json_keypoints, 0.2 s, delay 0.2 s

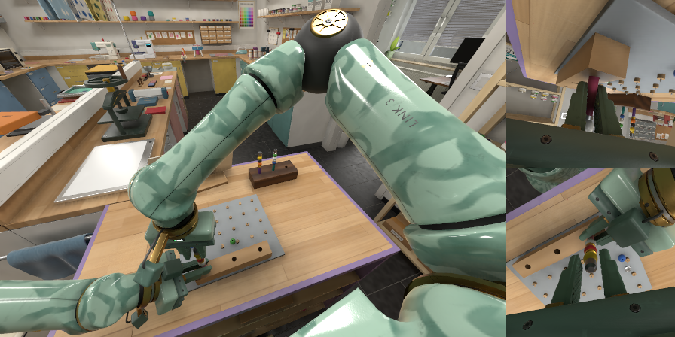R 340 12 165, 1 0 -100, 35 94 1, 23. L 345 8 63, 14 -81 -57, 99 17 0, 10. Base. Head -25 41. Camera 136 -36 553, 69 -32 -65, -43 -90 0
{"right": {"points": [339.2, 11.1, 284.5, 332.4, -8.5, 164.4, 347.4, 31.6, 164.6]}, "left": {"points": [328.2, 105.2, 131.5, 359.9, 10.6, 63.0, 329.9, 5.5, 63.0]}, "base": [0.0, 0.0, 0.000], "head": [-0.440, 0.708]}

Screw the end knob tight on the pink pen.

{"right": {"points": [343.7, 8.5, 284.9, 341.1, -10.1, 164.6, 347.4, 30.1, 165.1]}, "left": {"points": [328.4, 105.1, 131.1, 355.2, 9.7, 62.6, 335.0, 6.2, 62.6]}, "base": [0.0, -0.1, 0.000]}
